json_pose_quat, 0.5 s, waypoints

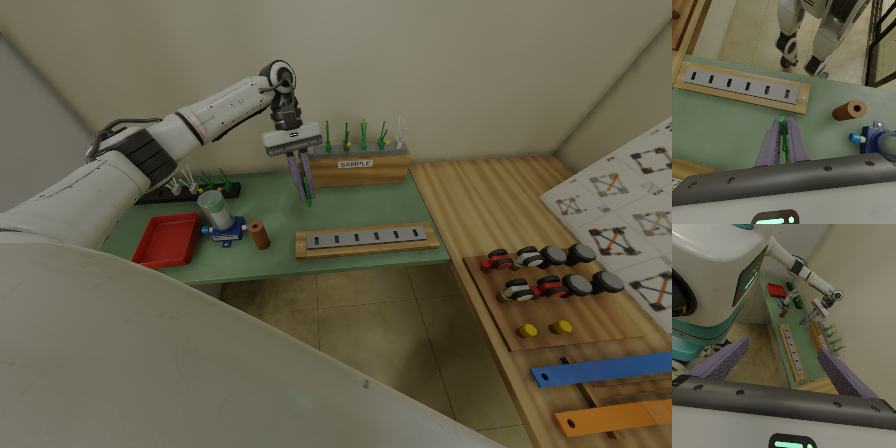R 268 -194 416, 17 80 -57, 92 8 39, 128. L 498 275 116, -27 -32 -91, -76 65 1, 13. Base. Head 24 51. Camera 139 31 530, 57 25 -78, 41 -91 0
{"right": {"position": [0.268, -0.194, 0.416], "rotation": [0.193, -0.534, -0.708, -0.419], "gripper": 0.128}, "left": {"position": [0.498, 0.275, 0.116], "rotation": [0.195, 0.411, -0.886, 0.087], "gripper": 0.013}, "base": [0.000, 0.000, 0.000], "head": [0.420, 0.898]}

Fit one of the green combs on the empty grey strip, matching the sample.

{"left": {"position": [0.474, 0.184, 0.076], "rotation": [0.209, 0.256, -0.942, 0.054], "gripper": 0.000}}
